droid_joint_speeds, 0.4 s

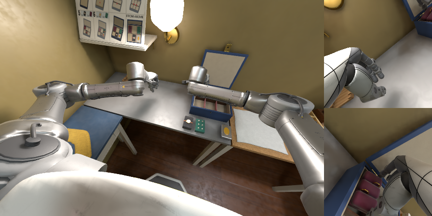R joints 71 28 -79 86 27 -89 74, 760 -93 103, 9 -40 -91, 99 -7 13, 57, tips 10 1 134, 17 100 137, 7 49 68, -11 46 60. L joints 44 60 -55 125 31 -72 67, 634 223 133, 10 -2 -99, -99 12 -10, 17, tips 16 -34 134, 26 -67 136, 7 -67 135, -11 -43 71. Torso joints 692. Base. Camera 129 23 604, 60 17 -78, 28 -96 0

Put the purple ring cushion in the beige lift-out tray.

[-0.03, -0.02, -0.02, -0.03, -0.02, 0.03, 0.03, 0.60, 0.000, 0.000, 0.000, 0.000, 0.000, 0.000, 0.000, 0.000, 0.000, 0.000, 0.000, 0.000, 0.00, 0.00, 0.00, 0.00, 0.00, 0.00, 0.00, 0.83, 0.000, 0.000, 0.000, 0.000, 0.000, 0.000, 0.000, 0.000, 0.000, 0.000, 0.000, 0.000, 0.000, 0.000, 0.000, 0.000]
